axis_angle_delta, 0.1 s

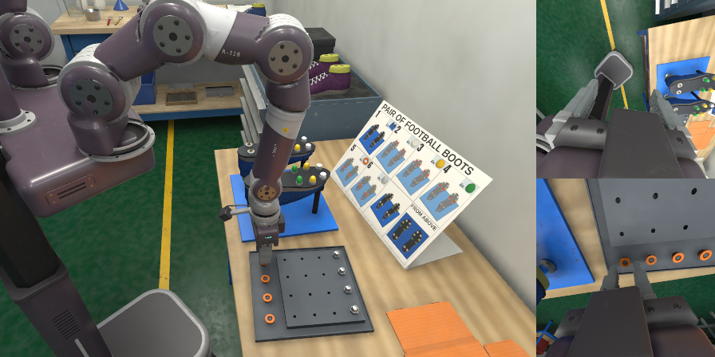R 266 -369 54, 0 0 -100, -57 -82 0, 29. L 371 137 391, 0 0 -100, 57 -82 0, 94. Base. Camera -140 -749 724, 58 53 -62, 69 -72 3

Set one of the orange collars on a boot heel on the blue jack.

right position: 0.1 0.1 -1.3
left position: 0.0 0.0 0.0; rotation: -0.62 -0.79 0.02 0.1
base: 0.0 0.0 0.0
